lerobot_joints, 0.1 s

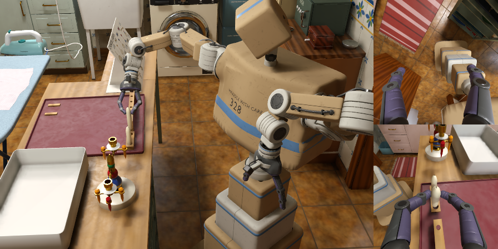R joints 100 109 -109 88 -56 45 120, 282 -528 947, 52 59 -62, 76 -66 0, 15, tips 0 -16 146, 0 15 147. L joints 139 35 -113 140 -64 30 -76, 260 227 1041, 0 0 -100, 0 -100 0, 126, tips 0 75 146, 0 -74 147. Torso joints 504. Base. Camera 957 760 1894, -50 -64 -58, -79 62 -1
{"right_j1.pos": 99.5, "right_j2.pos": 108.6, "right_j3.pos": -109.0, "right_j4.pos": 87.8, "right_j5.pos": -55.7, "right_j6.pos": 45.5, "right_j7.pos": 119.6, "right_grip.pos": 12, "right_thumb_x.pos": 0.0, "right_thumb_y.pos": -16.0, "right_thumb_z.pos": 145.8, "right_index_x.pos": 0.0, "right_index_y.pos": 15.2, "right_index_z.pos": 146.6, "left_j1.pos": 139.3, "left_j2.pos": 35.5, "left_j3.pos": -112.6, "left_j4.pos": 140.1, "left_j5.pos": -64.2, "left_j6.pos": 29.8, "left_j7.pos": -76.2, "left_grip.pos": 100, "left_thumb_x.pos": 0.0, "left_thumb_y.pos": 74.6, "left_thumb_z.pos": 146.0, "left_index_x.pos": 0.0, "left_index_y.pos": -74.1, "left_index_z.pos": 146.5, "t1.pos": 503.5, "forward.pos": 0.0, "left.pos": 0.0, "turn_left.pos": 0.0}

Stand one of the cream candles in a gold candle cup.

{"right_j1.pos": 98.4, "right_j2.pos": 111.1, "right_j3.pos": -99.3, "right_j4.pos": 93.5, "right_j5.pos": -63.3, "right_j6.pos": 46.8, "right_j7.pos": 120.8, "right_grip.pos": 0, "right_thumb_x.pos": 0.0, "right_thumb_y.pos": -0.3, "right_thumb_z.pos": 139.0, "right_index_x.pos": 0.0, "right_index_y.pos": -7.7, "right_index_z.pos": 135.7, "left_j1.pos": 139.4, "left_j2.pos": 35.5, "left_j3.pos": -112.6, "left_j4.pos": 140.1, "left_j5.pos": -64.2, "left_j6.pos": 29.8, "left_j7.pos": -76.2, "left_grip.pos": 100, "left_thumb_x.pos": 0.0, "left_thumb_y.pos": 74.6, "left_thumb_z.pos": 146.0, "left_index_x.pos": 0.0, "left_index_y.pos": -74.1, "left_index_z.pos": 146.5, "t1.pos": 503.5, "forward.pos": 0.1, "left.pos": 0.2, "turn_left.pos": 0.0}
